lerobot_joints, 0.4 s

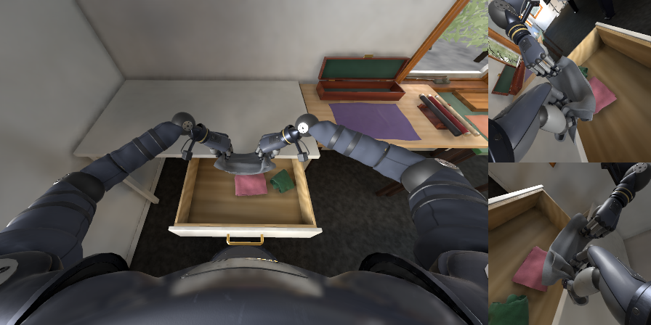R joints 57 41 -74 94 87 -53 -49, 512 -95 873, 12 0 -99, 1 100 0, 11, tips 15 35 124, 22 62 126, 4 61 125, -13 55 122, -28 56 109. L joints 48 36 -60 93 80 -63 -51, 515 87 874, 12 0 -99, 1 100 0, 6, tips 15 -35 124, 21 -58 126, 3 -53 126, -12 -48 122, -28 -49 109. Torso joints 740. Base. Head 0 57. Camera 121 0 1438, 54 0 -84, 0 -100 0
{"right_j1.pos": 57.3, "right_j2.pos": 41.1, "right_j3.pos": -74.5, "right_j4.pos": 94.3, "right_j5.pos": 87.3, "right_j6.pos": -53.1, "right_j7.pos": -49.1, "right_grip.pos": 12, "right_thumb_x.pos": 15.3, "right_thumb_y.pos": 35.1, "right_thumb_z.pos": 123.6, "right_index_x.pos": 21.6, "right_index_y.pos": 62.1, "right_index_z.pos": 126.1, "right_middle_x.pos": 4.4, "right_middle_y.pos": 60.9, "right_middle_z.pos": 125.2, "right_ring_x.pos": -12.7, "right_ring_y.pos": 55.4, "right_ring_z.pos": 122.1, "right_little_x.pos": -27.6, "right_little_y.pos": 56.2, "right_little_z.pos": 109.4, "left_j1.pos": 47.9, "left_j2.pos": 36.2, "left_j3.pos": -59.7, "left_j4.pos": 92.9, "left_j5.pos": 80.4, "left_j6.pos": -63.0, "left_j7.pos": -51.4, "left_grip.pos": 6, "left_thumb_x.pos": 14.7, "left_thumb_y.pos": -34.6, "left_thumb_z.pos": 124.4, "left_index_x.pos": 21.2, "left_index_y.pos": -57.6, "left_index_z.pos": 126.2, "left_middle_x.pos": 2.9, "left_middle_y.pos": -53.4, "left_middle_z.pos": 126.3, "left_ring_x.pos": -12.3, "left_ring_y.pos": -47.6, "left_ring_z.pos": 122.0, "left_little_x.pos": -27.8, "left_little_y.pos": -49.3, "left_little_z.pos": 109.4, "t1.pos": 739.9, "forward.pos": 0.0, "left.pos": 0.0, "turn_left.pos": 0.0, "pan.pos": 0.0, "tilt.pos": 57.0}

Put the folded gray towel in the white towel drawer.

{"right_j1.pos": 50.2, "right_j2.pos": 47.3, "right_j3.pos": -77.1, "right_j4.pos": 106.6, "right_j5.pos": 81.6, "right_j6.pos": -49.9, "right_j7.pos": -41.1, "right_grip.pos": 1, "right_thumb_x.pos": 16.3, "right_thumb_y.pos": 49.4, "right_thumb_z.pos": 118.5, "right_index_x.pos": 20.7, "right_index_y.pos": 49.9, "right_index_z.pos": 122.1, "right_middle_x.pos": 4.6, "right_middle_y.pos": 55.5, "right_middle_z.pos": 123.2, "right_ring_x.pos": -12.1, "right_ring_y.pos": 53.9, "right_ring_z.pos": 122.0, "right_little_x.pos": -27.5, "right_little_y.pos": 56.5, "right_little_z.pos": 109.4, "left_j1.pos": 39.2, "left_j2.pos": 42.0, "left_j3.pos": -61.9, "left_j4.pos": 105.5, "left_j5.pos": 75.8, "left_j6.pos": -60.1, "left_j7.pos": -43.4, "left_grip.pos": 0, "left_thumb_x.pos": 16.7, "left_thumb_y.pos": -53.8, "left_thumb_z.pos": 117.5, "left_index_x.pos": 20.2, "left_index_y.pos": -45.4, "left_index_z.pos": 121.9, "left_middle_x.pos": 4.1, "left_middle_y.pos": -44.9, "left_middle_z.pos": 122.4, "left_ring_x.pos": -12.2, "left_ring_y.pos": -47.5, "left_ring_z.pos": 121.8, "left_little_x.pos": -27.5, "left_little_y.pos": -49.5, "left_little_z.pos": 109.3, "t1.pos": 739.8, "forward.pos": 0.0, "left.pos": 0.0, "turn_left.pos": 0.0, "pan.pos": 0.0, "tilt.pos": 57.0}
